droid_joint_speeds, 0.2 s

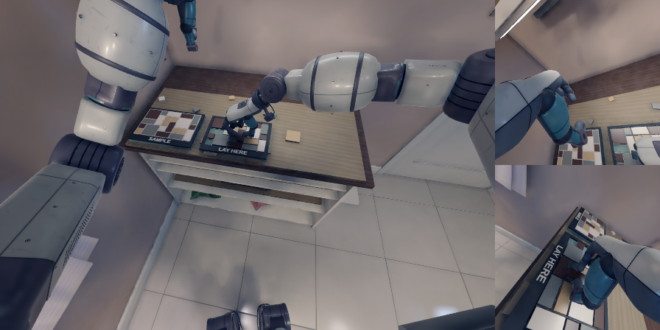R joints 106 43 -101 98 91 -38 -17, 717 -65 44, -1 0 -100, 38 93 -1, 10, tips 24 36 133, 26 77 136, 9 56 79. L joints 85 13 -32 95 23 -107 34, 837 48 336, 0 0 -100, -100 0 0, 33, tips 23 -22 138, 24 -95 140, 9 -54 93. Torso joints 451. Base. Camera 200 -11 614, 54 -9 -84, -16 -99 0

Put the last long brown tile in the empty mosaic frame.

[-0.05, -0.01, 0.00, -0.03, -0.04, 0.04, 0.01, 1.00, 0.000, -0.007, 0.004, -0.001, 0.008, 0.004, 0.000, 0.000, 0.000, 0.00, 0.00, 0.00, 0.00, 0.00, 0.00, 0.00, 0.72, 0.000, 0.000, 0.000, 0.000, 0.000, 0.000, 0.000, 0.000, 0.000, 0.000, 0.000, 0.000, 0.00]
